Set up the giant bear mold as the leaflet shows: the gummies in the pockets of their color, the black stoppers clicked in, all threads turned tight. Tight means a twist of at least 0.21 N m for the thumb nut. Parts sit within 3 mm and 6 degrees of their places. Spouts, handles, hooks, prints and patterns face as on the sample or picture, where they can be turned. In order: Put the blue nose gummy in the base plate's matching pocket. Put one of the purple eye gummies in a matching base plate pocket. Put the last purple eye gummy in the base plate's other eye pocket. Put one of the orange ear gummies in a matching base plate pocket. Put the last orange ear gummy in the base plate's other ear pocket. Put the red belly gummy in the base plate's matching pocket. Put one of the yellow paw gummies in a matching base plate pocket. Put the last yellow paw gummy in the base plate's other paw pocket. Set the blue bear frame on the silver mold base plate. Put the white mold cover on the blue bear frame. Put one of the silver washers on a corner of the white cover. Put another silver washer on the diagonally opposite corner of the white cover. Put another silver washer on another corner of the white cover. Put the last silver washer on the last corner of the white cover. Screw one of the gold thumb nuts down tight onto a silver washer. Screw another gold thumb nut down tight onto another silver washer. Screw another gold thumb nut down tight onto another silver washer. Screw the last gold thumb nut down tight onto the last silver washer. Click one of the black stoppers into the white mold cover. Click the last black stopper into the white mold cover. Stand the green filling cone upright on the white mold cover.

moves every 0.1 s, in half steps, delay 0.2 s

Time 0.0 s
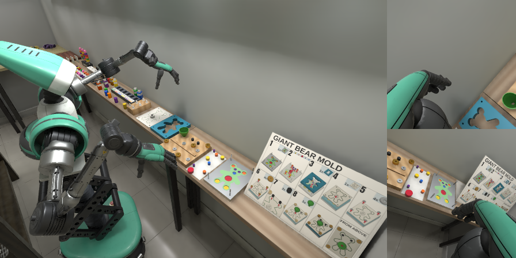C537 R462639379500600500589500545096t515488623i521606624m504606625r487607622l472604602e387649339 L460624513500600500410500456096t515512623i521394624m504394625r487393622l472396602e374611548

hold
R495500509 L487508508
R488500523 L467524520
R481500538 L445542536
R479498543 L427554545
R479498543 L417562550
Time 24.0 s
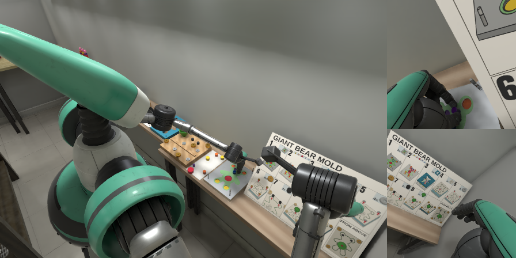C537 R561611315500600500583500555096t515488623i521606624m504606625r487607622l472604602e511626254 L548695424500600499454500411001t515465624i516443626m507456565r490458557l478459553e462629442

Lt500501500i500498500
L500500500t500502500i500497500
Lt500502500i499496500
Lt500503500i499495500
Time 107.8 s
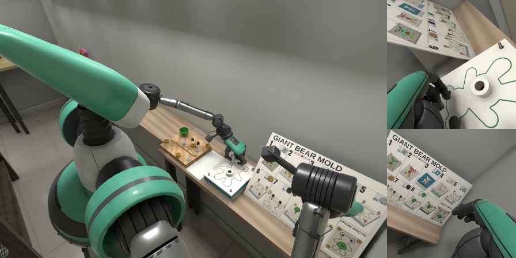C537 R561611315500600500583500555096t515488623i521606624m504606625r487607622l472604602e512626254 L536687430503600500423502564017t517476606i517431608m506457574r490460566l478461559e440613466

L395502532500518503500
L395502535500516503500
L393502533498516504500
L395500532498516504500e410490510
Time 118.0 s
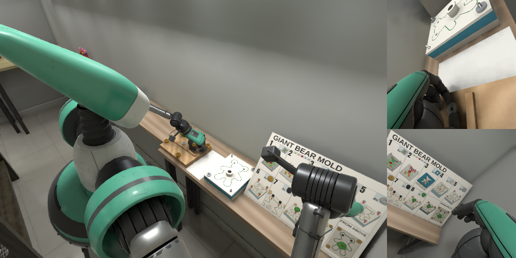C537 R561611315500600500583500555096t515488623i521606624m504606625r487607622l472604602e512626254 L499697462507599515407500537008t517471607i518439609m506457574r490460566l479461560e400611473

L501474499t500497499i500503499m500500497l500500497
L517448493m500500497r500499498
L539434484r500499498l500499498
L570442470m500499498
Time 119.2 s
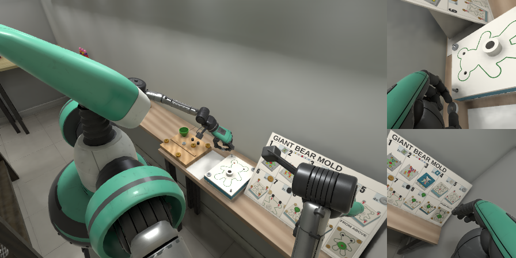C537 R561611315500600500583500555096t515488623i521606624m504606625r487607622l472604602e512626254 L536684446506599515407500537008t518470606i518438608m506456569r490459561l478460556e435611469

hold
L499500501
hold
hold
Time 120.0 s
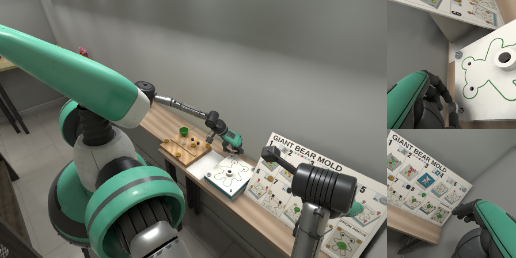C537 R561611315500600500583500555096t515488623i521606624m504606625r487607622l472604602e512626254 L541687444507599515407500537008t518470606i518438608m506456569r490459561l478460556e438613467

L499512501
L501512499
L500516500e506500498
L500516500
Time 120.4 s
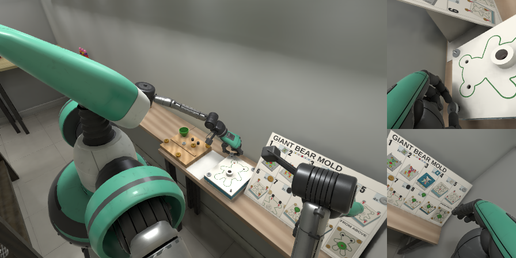C537 R561611315500600500583500555096t515488623i521606624m504606625r487607622l472604602e512626254 L541689444507599515407500537008t518470606i518438608m506456569r490459561l478460556e439614466

L500510500
hold
L500500500
hold
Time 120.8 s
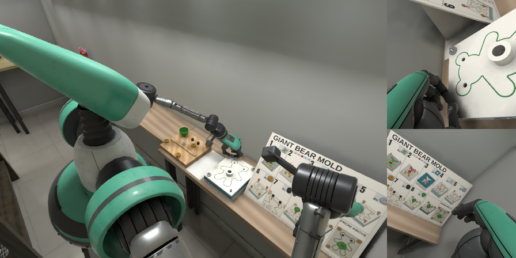C537 R561611315500600500583500555096t515488623i521606624m504606625r487607622l472604602e512626254 L541692444507599515407500537008t518470606i518438608m506456569r490459561l478460556e439614466

hold
Lt500499500i501502499
Lt500499500i500501500
Lt500501500i500499500
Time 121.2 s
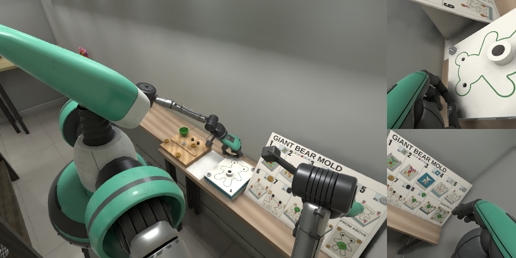C537 R561611315500600500583500555096t515488623i521606624m504606625r487607622l472604602e512626254 L541692444507599515407500537008t518470607i518438608m506456569r490459561l478460556e439614466

Lt500502500i500498500
Lt500503501i500497500
Lt499505500i499494499m500500502r500500502l500500501
Lt499503499m500501504l500500502
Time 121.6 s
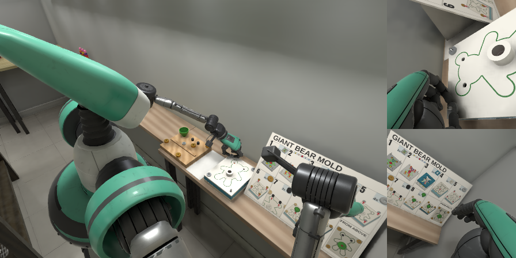C537 R561611315500600500583500555096t515488623i521606624m504606625r487607622l472604602e512626254 L541692444507599515407500537010t518471607i518437608m506456569r490459561l478460556e439614466

L500498500m500501504
Li500499500m500500503r500500502l500500502
Lm500500502r500500502
L499486501
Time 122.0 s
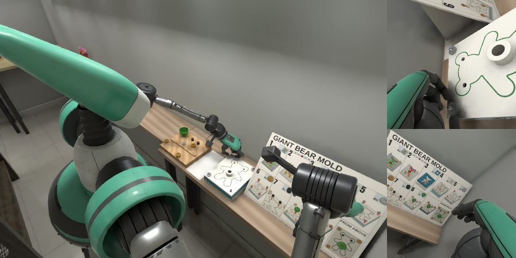C537 R561611315500600500583500555096t515488623i521606624m504606625r487607622l472604602e512626254 L541692444507599515407500537016t517475606i517431608m506457573r490459564l478460558e439614466

L496464501500504500500r500500502l501500501
L475456514500510500500t500501500i500499500r500501501
L440468532500520500500
L412486549500526500500l500501501
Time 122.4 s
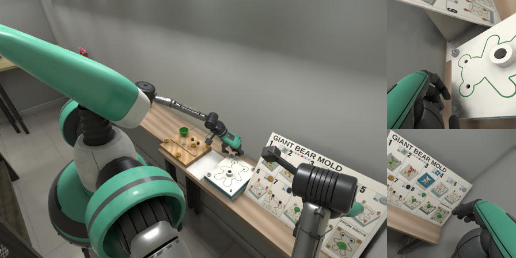C537 R561611315500600500583500555096t515488623i521606624m504606625r487607622l472604602e512626254 L538686446507599515409500542016t517475606i517431608m506457574r490460566l479460559e437612468

L402494552500528500500
L401500554499530501500
L401500554499530501500
L401502554499528501500e416494505
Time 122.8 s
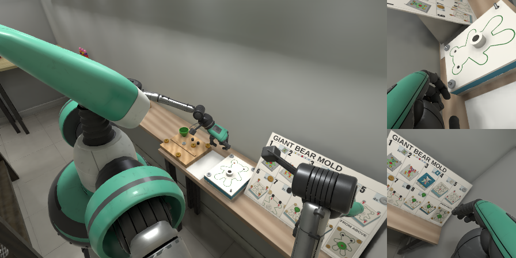C537 R561611315500600500583500555096t515488623i521606624m504606625r487607622l472604602e512626254 L521684455511598514418501557017t517476606i517430608m506457574r490460566l478461560e418611473

L402500552499528501500
L402500552499530501500
L401502554499530501500
L401508554501530501500
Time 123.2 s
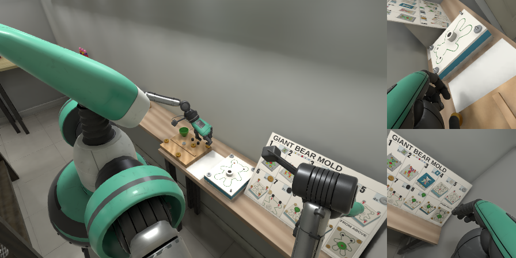C537 R561611315500600500583500555096t515488623i521606624m504606625r487607622l472604602e512626254 L502684465513598512430501572017t517476606i517430608m506457574r490460566l478461560e402610473

L406518551501530501500
L425532542499528501500
L452546527499522501500
L477542513500514503500
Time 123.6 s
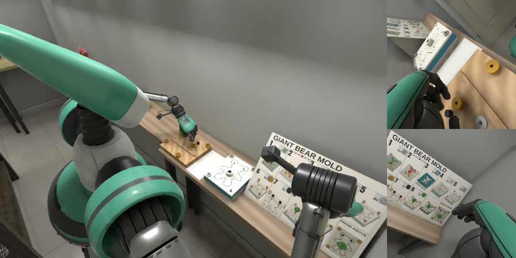C537 R561611315500600500583500555096t515488623i521606624m504606625r487607622l472604602e512626254 L484688475516598509446501584017t517476606i517430608m506457574r490460566l478461560e392610471

L493524504
L500506500500502500500
hold
hold
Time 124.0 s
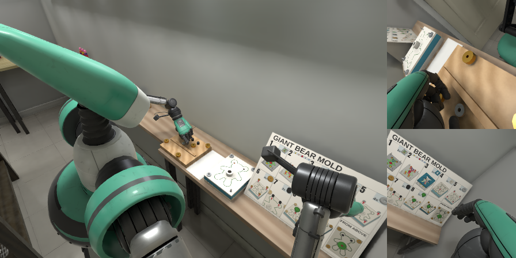C537 R561611315500600500583500555096t515488623i521606624m504606625r487607622l472604602e512626254 L481693477516598508452501588017t517476606i517430608m506457574r490460566l478461560e393612471

L499516501
L497530500t500498500i500503500
L497528500t501495500i501505500
hold
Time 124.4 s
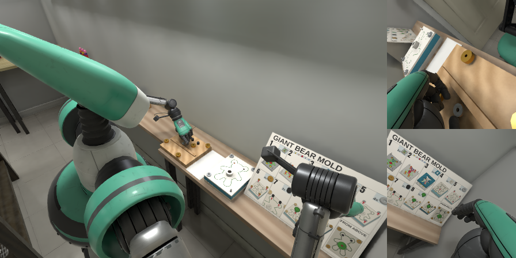C537 R561611315500600500583500555096t515488623i521606624m504606625r487607622l472604602e512626254 L481696477516598508452501588016t517475606i517431608m506457574r490460566l478461560e394613471

Li501505500
Li500505500
Lt500499500i500505500
Lt500498500i500505500
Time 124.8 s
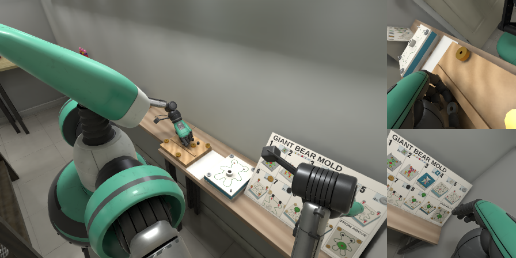C537 R561611315500600500583500555096t515488623i521606624m504606625r487607622l472604602e512626254 L481698477516598508452501588009t518471606i518437608m506457574r490460566l478461560e394613471

Lt500500499i500501499
L500498500t500499499i500501499m500500498r500499498l501499498
L500490500t500498499i500503499m500500497r500500497l501500497
L503476497t500497499m500500497
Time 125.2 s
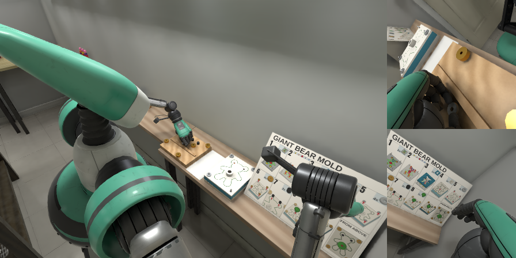C537 R561611315500600500583500555096t515488623i521606624m504606625r487607622l472604602e512626254 L481698477516598508452501588008t517471606i518439607m506457574r490460566l479461560e394613471

L509452486m500500497r500500497l500500498
L516436470l500499498e491476502
L533442444m500500498
L550464421i501504498r500499499
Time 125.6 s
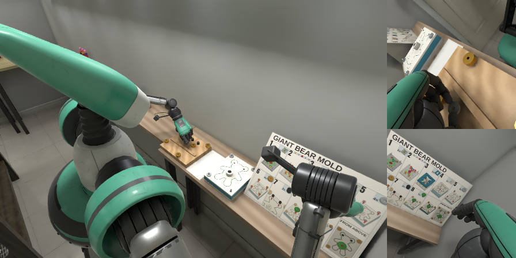C537 R561611315500600500583500555096t515488623i521606624m504606625r487607622l472604602e512626254 L483688473516598508452501588006t517469606i518439609m507457569r490460562l479460556e392610471

L559482407
L561492403
L559498404e553508506
L559500404e559502506
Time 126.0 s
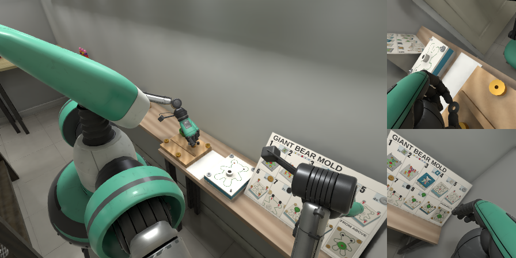C537 R561611315500600500583500555096t515488623i521606624m504606625r487607622l472604602e512626254 L493684457515598508452500588006t517469606i518439609m507457569r490459561l479460555e397611472

L559498404e565504504
L558500403
L559498404
L559500404
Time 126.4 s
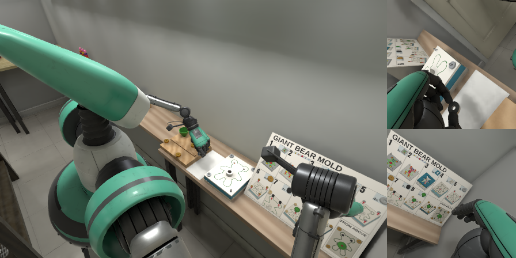C537 R561611315500600500583500555096t515488623i521606624m504606625r487607622l472604602e512626254 L505684437515599508452500588006t517469606i518439609m507457569r490459561l479460555e410612473

L559500404e584504486
L559500404
L559498404
L558498403
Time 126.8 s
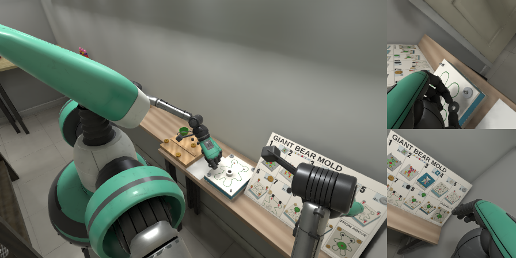C537 R561611315500600500583500555096t515488623i521606624m504606625r487607622l472604602e512626254 L517684418515599508452500588006t517469606i518439609m507457569r490459561l479460555e427613471

L559498404e589504461
L558500408e585502457
L545506425
L530514446
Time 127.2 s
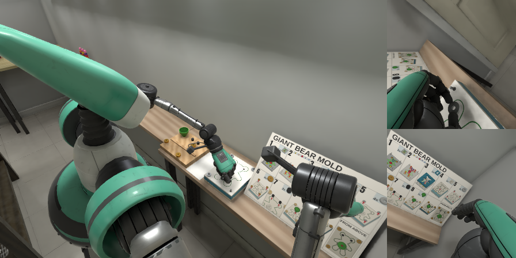C537 R561611315500600500583500555096t515488623i521606624m504606625r487607622l472604602e512626254 L529684399515599508452500588006t517469606i518439609m507457569r490459561l479460555e445614463

L514512474
L505506490t501499499
hold
hold
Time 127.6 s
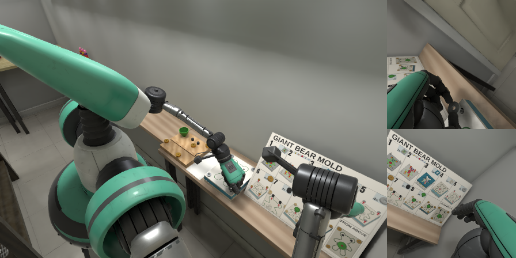C537 R561611315500600500583500555096t515488623i521606624m504606625r487607622l472604602e512626254 L533686391515599508452500588006t518469606i518439609m507457569r490459561l479460555e451616458

hold
L503502503492500512500
L505504506484500525500
L507504507481500530500
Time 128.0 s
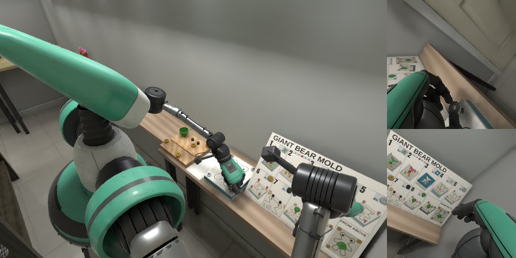C537 R561611315500600500583500555096t515488623i521606624m504606625r487607622l472604602e512626254 L533687391510599505452501588007t519470606i518439609m507457569r490459561l479460555e452617458

L507504505481500530500
L504506502488500519500
L500508500
L497510500
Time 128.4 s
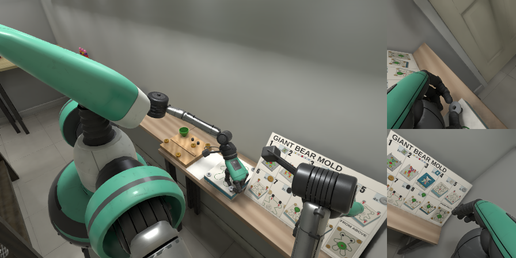C537 R561611315500600500583500555096t515488623i521606624m504606625r487607622l472604602e512626254 L534688392494600494452502588006t519470606i518439609m507457569r490459561l479460555e455621454

L499512501
L500516500
L500518500t499499500i501504498
L500512500
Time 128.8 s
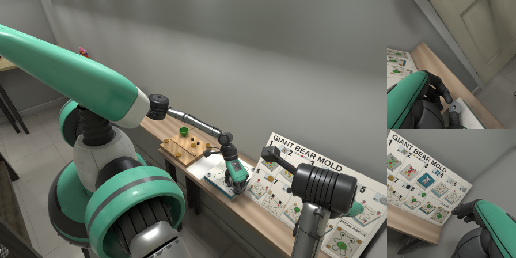C537 R561611315500600500583500555096t515488623i521606624m504606625r487607622l472604602e512626254 L533690392494600494452502588006t519470606i518439609m507457569r490459561l479460555e455623454

hold
hold
Li500502499
L500500500t501500500i499500500
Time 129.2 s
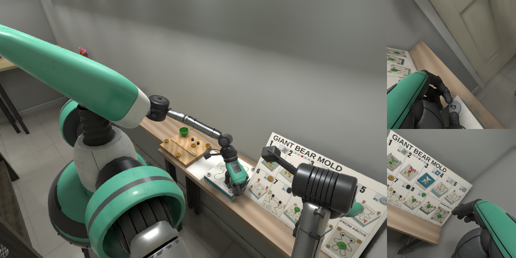C537 R561611315500600500583500555096t515488623i521606624m504606625r487607622l472604602e512626254 L533692392494600494452502588006t518470607i519439608m507457569r490459561l479460555e455623453

Lt500501500i500499500
Lt500502500i500498500
Lt499503500i500497500
Lt499506501i499493500m500500502r500500502l500500502
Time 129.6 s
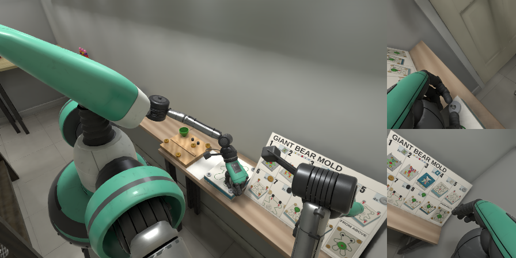C537 R561611315500600500583500555096t515488623i521606624m504606625r487607622l472604602e512626254 L533692392494600494452502588008t518470607i518438608m507457569r490459561l479460555e455623453

Lt499504500m500500504
Lm500500504r500501503
Lt500500499m500500503r500500502l500500502
Lm500500502r500500502
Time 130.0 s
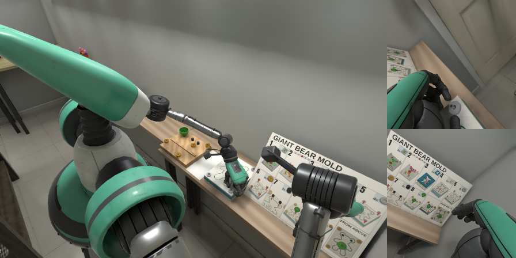C537 R561611315500600500583500555096t515488623i521606624m504606625r487607622l472604602e512626254 L533692392494600494452502588016t517475607i517432608m507457572r490459563l479460557e455623453

L500486500500498500500r500500502e503486503
L499464501500494500500l500501501e499472511
L496450514500486500500
L489456536503474500500
L484468557503466500500
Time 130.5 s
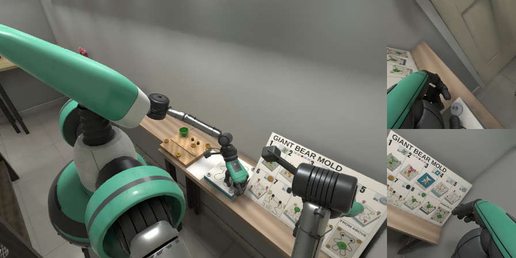C537 R561611315500600500583500555096t515488623i521606624m504606625r487607622l472604602e512626254 L533687392494600494449502586016t517475607i517432608m506457574r490460566l478460559e454619456

L477484571503464500500
L476496578503464500500
L475498581501464499500e441478536
L477498582501462499500
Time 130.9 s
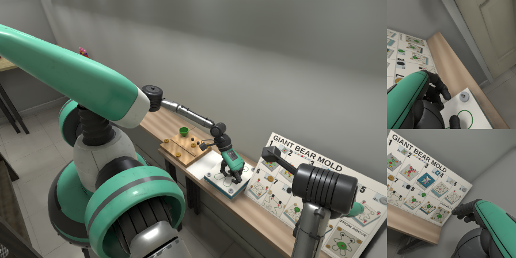C537 R561611315500600500583500555096t515488623i521606624m504606625r487607622l472604602e512626254 L530682404495600495431500572016t517475607i517432608m506457574r490460566l478461559e443614464

L477500582503462500500
L477500579503464500500
L477500579503464500500
L475500581503464500500e450484515
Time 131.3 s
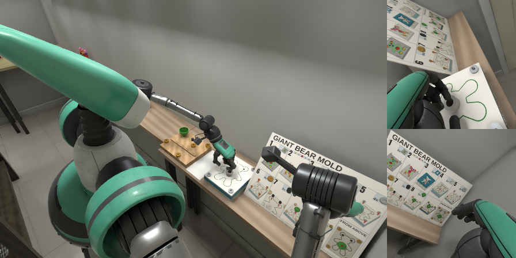C537 R561611315500600500583500555096t515488623i521606624m504606625r487607622l472604602e512626254 L525682420497600495415500552016t517475607i517432608m506457574r490460566l478461559e431610470

L475500581503464500500
L475500581503464500500
L477500582503462500500
L475500581503462500500
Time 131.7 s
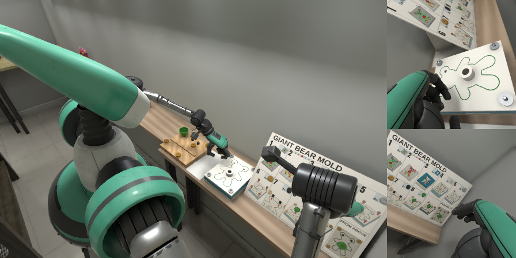C537 R561611315500600500583500555096t515488623i521606624m504606625r487607622l472604602e512626254 L521682437498600496404500529016t517475607i517432608m506457574r490460566l478461559e421608473

L477498579503464500500
L477500579504464499500
L477500582504464499500
L479502575503466500500e474494501
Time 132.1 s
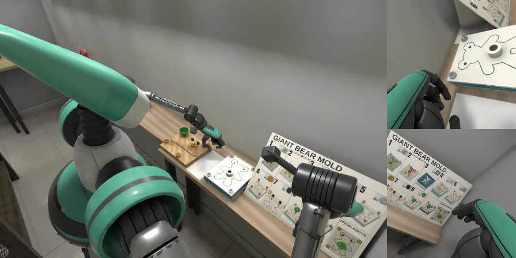C537 R561611315500600500583500555096t515488623i521606624m504606625r487607622l472604602e512626254 L516682453499600497400500503016t517475607i517432608m506457574r490460566l478461559e412608474

L482504564503468500500
L488506543503476500500
L493504522
hold
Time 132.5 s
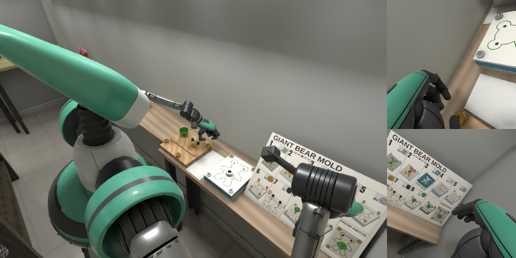C537 R561611315500600500583500555096t515488623i521606624m504606625r487607622l472604602e512626254 L512683467500600499402500480016t517475607i517432608m506457574r490460566l478461559e408607474

hold
hold
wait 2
Lt500502504i499496505m499500504
Lt500511513i500485514m499495523
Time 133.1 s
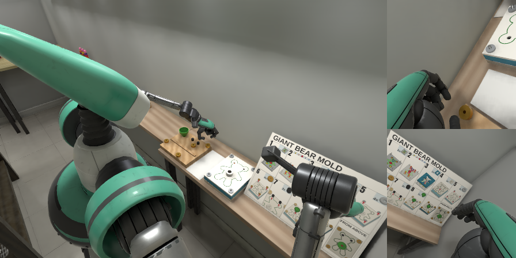C537 R561611315500600500583500555096t515488623i521606624m504606625r487607622l472604602e512626254 L512683469500600500403500477016t517475607i517432608m506457574r490460566l478461559e408608474

Lt500525517i501471516m498471544
Lt498531512i506470510m499448544
Lt500526504i506479502m500448527
Lt498514499i505492499m503462508
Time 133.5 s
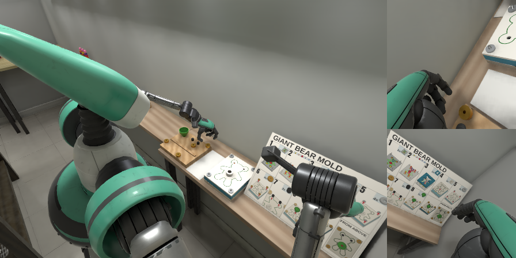C537 R561611315500600500583500555096t515488623i521606624m504606625r487607622l472604602e512626254 L512683469500600500403500477064t517498624i518403625m504433617r490460566l478461559e408608474

Lt499506499i503497499m502481501
hold
Lm500497500
L500502500t500490501i500509501m500507500
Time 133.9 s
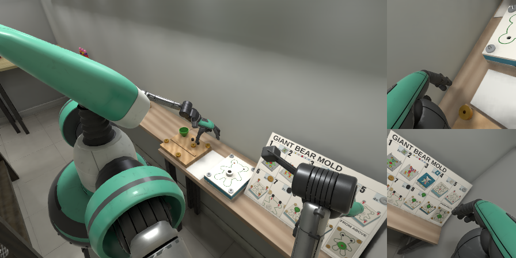C537 R561611315500600500583500555096t515488623i521606624m504606625r487607622l472604602e512626254 L512683469500600500403500477096t515512623i524394624m506394625r490460566l478461559e408608474

L500504500t500488502i500515502m500512500
L500506500t500488501i500515501m500512500
L500508500t500488500i500512500m500512500
L500508500t500490500i500511500m500512500
L500508500t500489500i500512500m500512500
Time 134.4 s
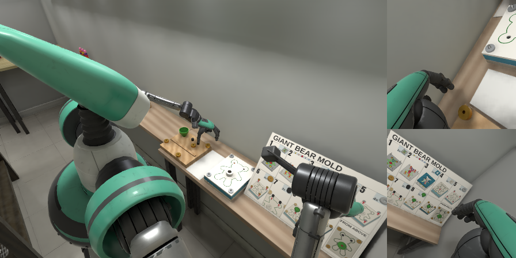C537 R561611315500600500583500555096t515488623i521606624m504606625r487607622l472604602e512626254 L512684469500600499403500477077t515500625i524409626m506406625r490460566l478461559e408608474

L500508500t500488500i500512500m500512500
L499508499t500490500i500511500m500512500
L499508499t500491500i500505500m500507500
L500506500t500498500i500503500m500505500
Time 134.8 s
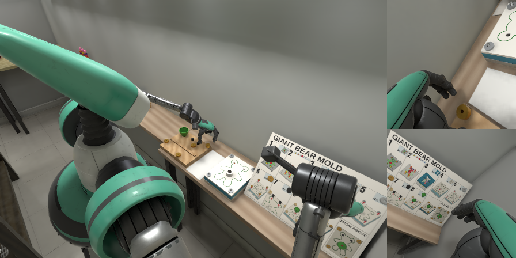C537 R561611315500600500583500555096t515488623i521606624m504606625r487607622l472604602e512626254 L512686469500600500403500477045t515484625i524425626m506422625r490460566l478461559e408609474

L500508500t500497500m500503500
L500508500t500500499i500502500m500501500
L500506500t500493499i499504499m500503499r500500499l501500499
L500502500t500499500i500501500m500501500r499500500l501500500
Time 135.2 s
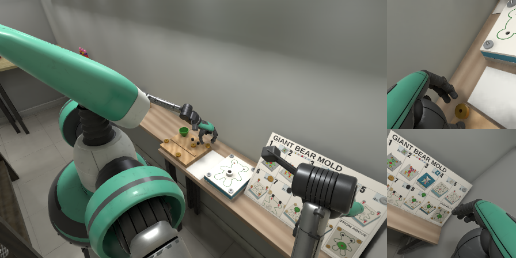C537 R561611315500600500583500555096t515488623i521606624m504606625r487607622l472604602e512626254 L512688469500600499403500477038t515481625i524428626m506428625r490460566l478461559e409609474

Lt500494499i500503499m500503499r500500499
Lt500501500i500498500m500500501r500500501l500500501
hold
L500500500
L500508500
